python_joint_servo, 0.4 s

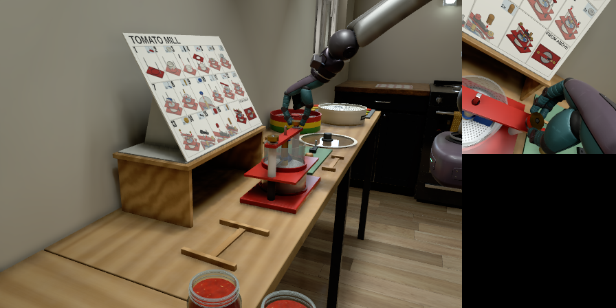R joints -24 12 -8 116 -36 22 55, 507 97 184, 0 0 -100, 99 -16 -1, 19, tips 14 29 124, 24 63 125, 6 64 125, -10 43 56, -22 42 51. Torso joints 706. Base. Camera 195 1102 395, 44 -85 -29, -89 -46 0
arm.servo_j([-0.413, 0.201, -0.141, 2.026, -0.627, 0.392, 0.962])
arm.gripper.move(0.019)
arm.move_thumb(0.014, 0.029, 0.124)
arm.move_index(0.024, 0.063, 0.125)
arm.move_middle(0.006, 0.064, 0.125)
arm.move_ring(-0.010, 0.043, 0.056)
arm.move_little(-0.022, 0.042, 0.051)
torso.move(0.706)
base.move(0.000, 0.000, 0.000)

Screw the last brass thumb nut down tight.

arm.servo_j([-0.640, 0.365, -0.229, 1.818, -0.697, 0.960, 1.793])
arm.gripper.move(0.004)
arm.move_thumb(0.019, 0.045, 0.120)
arm.move_index(0.023, 0.055, 0.123)
arm.move_middle(0.006, 0.057, 0.122)
arm.move_ring(-0.010, 0.044, 0.055)
arm.move_little(-0.022, 0.042, 0.050)
